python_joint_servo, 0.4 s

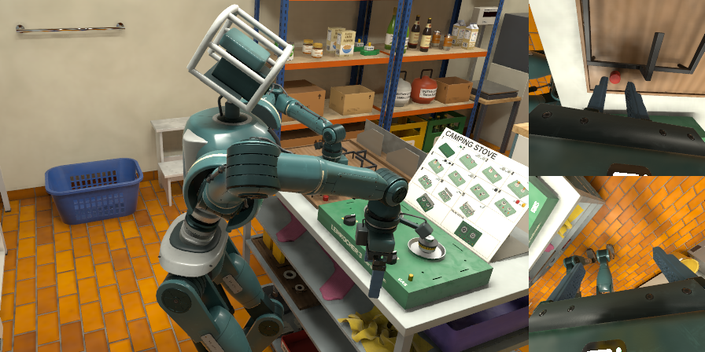R joints -23 130 23 115 -58 71 -144, 389 -304 1036, 0 0 -100, 0 -100 0, 110. L joints 62 90 -76 128 81 -79 149, 311 369 876, 0 0 -100, 94 35 0, 29. Torso joints 374. Base. Camera 232 -1126 1662, -9 89 -45, 99 12 4
right.servo_j([-0.400, 2.276, 0.406, 2.015, -1.007, 1.235, -2.509])
right.gripper.move(0.110)
left.servo_j([1.085, 1.565, -1.330, 2.235, 1.415, -1.384, 2.608])
left.gripper.move(0.029)
torso.move(0.374)
base.move(0.000, 0.000, 0.000)

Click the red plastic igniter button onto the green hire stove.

left.servo_j([1.051, 1.547, -1.355, 2.224, 1.378, -1.348, 2.620])
